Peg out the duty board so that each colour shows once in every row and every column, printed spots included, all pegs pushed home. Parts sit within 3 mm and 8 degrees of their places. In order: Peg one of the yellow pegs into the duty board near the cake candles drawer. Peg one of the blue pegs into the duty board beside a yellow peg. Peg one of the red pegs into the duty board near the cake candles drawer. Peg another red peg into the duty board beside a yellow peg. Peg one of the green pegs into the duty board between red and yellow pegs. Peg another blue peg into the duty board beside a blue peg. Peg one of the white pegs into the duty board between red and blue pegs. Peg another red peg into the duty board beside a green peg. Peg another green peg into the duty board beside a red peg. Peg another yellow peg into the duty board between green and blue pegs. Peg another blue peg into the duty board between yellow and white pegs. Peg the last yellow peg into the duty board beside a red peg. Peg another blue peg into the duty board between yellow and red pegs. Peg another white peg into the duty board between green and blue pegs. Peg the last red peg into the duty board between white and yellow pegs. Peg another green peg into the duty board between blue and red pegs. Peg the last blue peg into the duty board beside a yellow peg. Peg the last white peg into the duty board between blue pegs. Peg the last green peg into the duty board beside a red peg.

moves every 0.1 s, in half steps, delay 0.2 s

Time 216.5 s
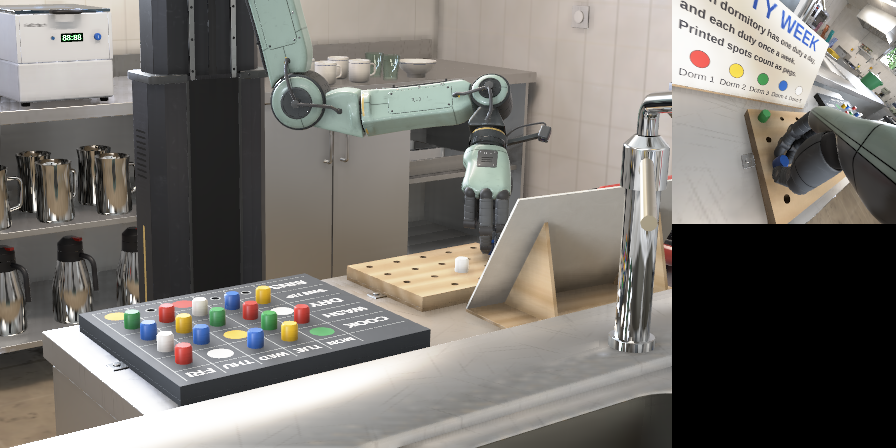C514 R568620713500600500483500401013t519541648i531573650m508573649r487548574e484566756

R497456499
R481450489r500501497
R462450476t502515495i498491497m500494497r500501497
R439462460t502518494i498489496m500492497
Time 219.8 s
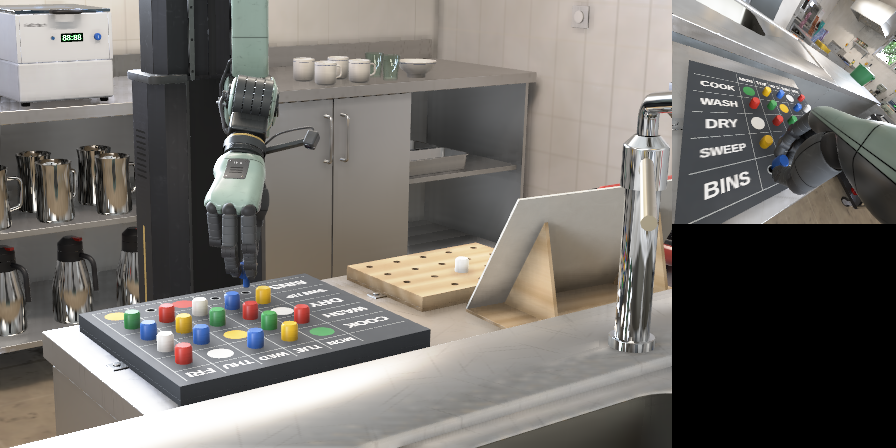C514 R468614652500600500484500401012t519541648i531573650m508572649r487552567e459569768

R500518500
R500512500
Rt503514496
Rt502513496
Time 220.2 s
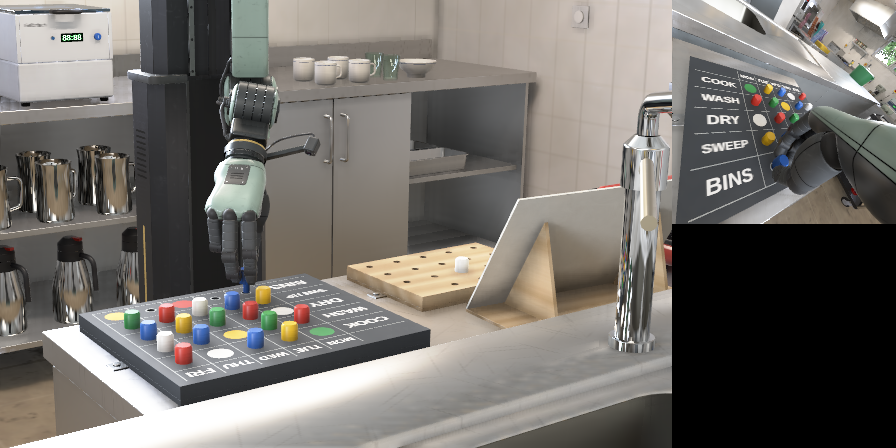C514 R468618652500600499484499401012t519541648i531573650m508572649r487552567e459569768

hold
R500502500
R500508500
R500516500
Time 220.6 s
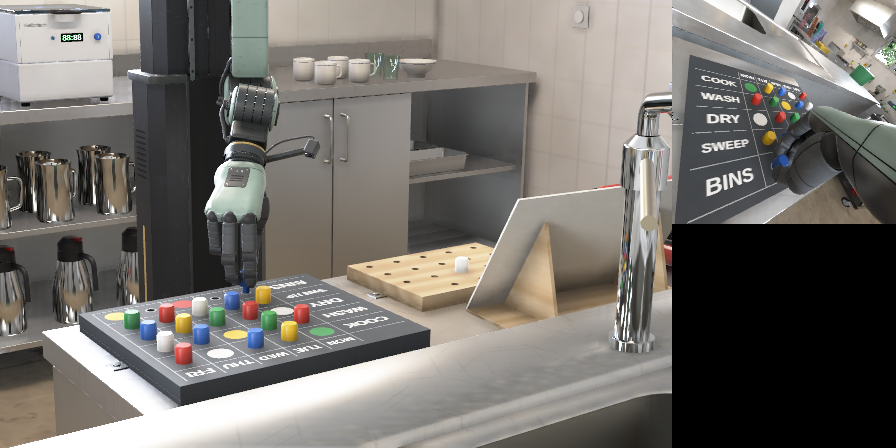C514 R468618652500600499484499401012t519541648i531573650m508572649r487552567e459569769

R500516500
R501514502t502511497i498493498m500496498
R501506502t501504499i499497499m500498499
R501502502t500499500i500501500m500501500
